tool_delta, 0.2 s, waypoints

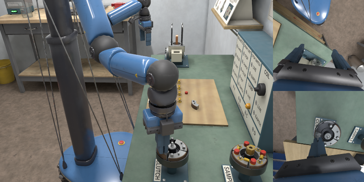R 49 470 519, 0 100 0, 98 0 22, 4. L 31 439 1408, 0 100 0, -30 0 95, 94. Base. Camera 593, -2 48 88, 100 5 0

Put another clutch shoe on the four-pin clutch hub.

R500500508500500500496 L500500500 B500500500
